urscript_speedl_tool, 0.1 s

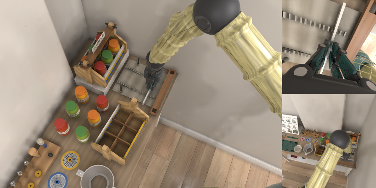R 100 1179 624, 0 100 0, 91 0 -41, 11. Camera 2003, 3 90 43, 100 -4 0

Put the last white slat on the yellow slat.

speedl(in_tool([0.000, -0.001, 0.043, 0.00, 0.00, 0.00]), a=5)
rq_move(230)
